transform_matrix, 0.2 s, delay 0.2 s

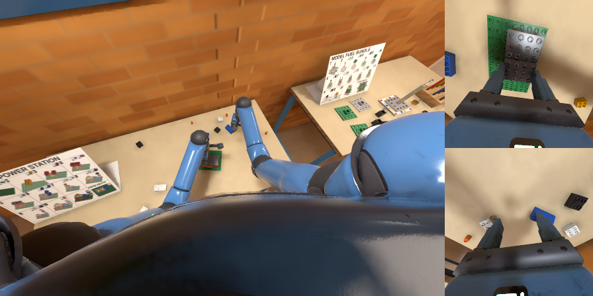R 556 -221 806, 0 1 -100, 46 89 0, 70. L 413 12 810, 0 0 -100, -96 27 0, 56. Base. Camera 91 -13 1582, 42 -9 -90, -22 -98 0
right matrix: -0.888 0.459 -0.001 0.556 0.459 0.888 0.005 -0.221 0.003 0.004 -1.000 0.806; gripper: 0.070
left matrix: -0.275 -0.961 0.001 0.413 -0.961 0.275 -0.002 0.012 0.002 -0.001 -1.000 0.810; gripper: 0.056
base: 0.000 0.000 0.000

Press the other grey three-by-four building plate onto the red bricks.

left matrix: -0.275 -0.962 0.000 0.413 -0.962 0.275 -0.002 0.012 0.002 -0.001 -1.000 0.807; gripper: 0.047
